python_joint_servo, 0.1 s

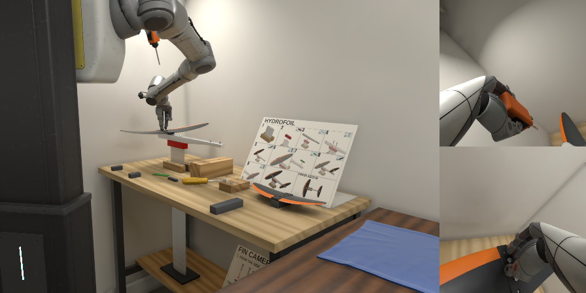R joints 73 25 -93 70 38 -51 84, 801 -29 196, 5 0 -100, 100 4 5, 22, tips 15 32 135, 26 69 136, 7 70 136, -11 44 71. L joints 129 49 -116 106 54 -34 88, 730 -12 648, 39 -9 -92, -82 42 -39, 36, tips 14 -24 134, 26 -76 135, 7 -77 135, -12 -69 132. Torso joints 882. Base. Camera -829 -554 391, 97 14 -17, 15 -99 0
right.servo_j([1.272, 0.442, -1.618, 1.224, 0.669, -0.883, 1.470])
right.gripper.move(0.022)
right.move_thumb(0.015, 0.032, 0.135)
right.move_index(0.026, 0.069, 0.136)
right.move_middle(0.007, 0.070, 0.136)
right.move_ring(-0.011, 0.044, 0.071)
left.servo_j([2.246, 0.850, -2.026, 1.842, 0.943, -0.595, 1.531])
left.gripper.move(0.036)
left.move_thumb(0.014, -0.024, 0.134)
left.move_index(0.026, -0.076, 0.135)
left.move_middle(0.007, -0.077, 0.135)
left.move_ring(-0.012, -0.069, 0.132)
torso.move(0.882)
base.move(0.000, 0.000, 0.000)

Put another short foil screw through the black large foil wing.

right.servo_j([1.288, 0.475, -1.604, 1.287, 0.676, -0.919, 1.473])
right.move_thumb(0.016, 0.032, 0.135)
left.servo_j([2.248, 0.851, -2.026, 1.844, 0.944, -0.596, 1.532])
left.gripper.move(0.021)
left.move_thumb(0.019, -0.061, 0.120)
left.move_index(0.023, -0.056, 0.129)
left.move_middle(0.006, -0.061, 0.129)
left.move_ring(-0.012, -0.072, 0.132)
